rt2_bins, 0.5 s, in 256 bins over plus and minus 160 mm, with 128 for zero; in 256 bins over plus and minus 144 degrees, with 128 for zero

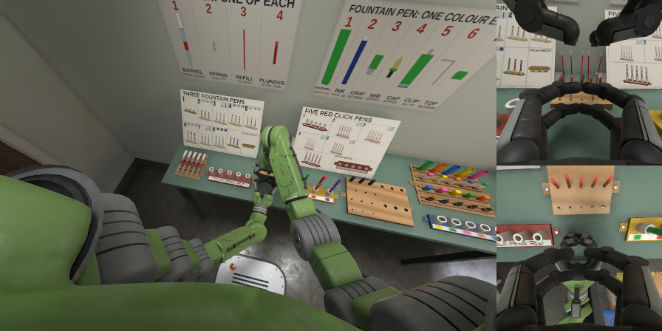R 498 13 115, 0 0 -100, 0 -100 0, 12, tips 18 -14 131, 18 14 131, -18 13 130, -18 -14 130. L 522 16 48, 100 -3 0, -3 -100 0, 0, tips 18 10 131, 18 -5 130, -18 -6 132, -18 6 132. Base. Camera 99 15 840, 51 11 -86, 22 -98 0

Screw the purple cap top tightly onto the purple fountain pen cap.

0 126 128 107 128 128 128 231 128 128 128 128 128 128 128 128 128 128 128 128 128 128 128 128 128 128 255 128 128 128 128 128 128 128 128 128 128 128 128 128 128 128
